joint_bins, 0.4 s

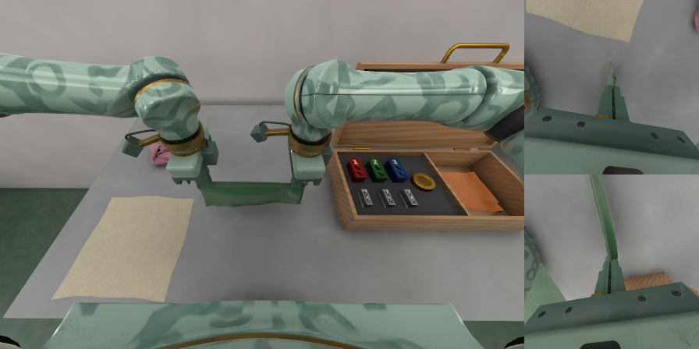R joints 101 29 -88 122 129 -113 39, 381 -78 152, 1 -1 -100, 100 1 1, 2. L joints 112 39 -100 127 -115 99 -34, 384 131 152, 1 -1 -100, 100 -1 1, 2. Torso joints 286. Base. Head 0 54. Camera 160 0 491, 58 0 -81, 0 -100 0

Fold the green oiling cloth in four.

127 129 128 128 128 128 127 0 128 128 128 128 128 128 128 0 128 128 128 128 128 128
